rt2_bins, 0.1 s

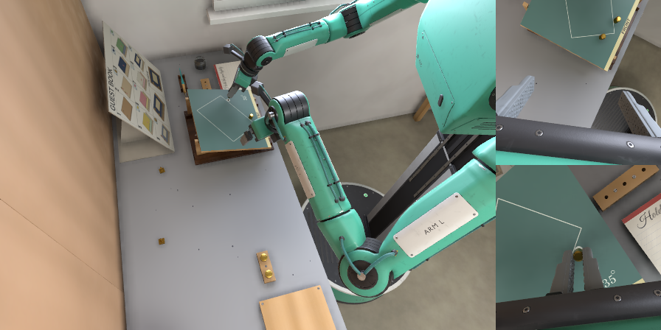R 609 -289 113, 44 0 -90, -18 -98 -9, 12. L 515 2 257, 21 -37 -91, -87 -50 1, 110. Base. Camera 588 581 1019, -3 -53 -85, -100 0 4

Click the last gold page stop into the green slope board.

0 129 129 127 128 128 128 255 128 128 128 128 128 128 0 128 128 128
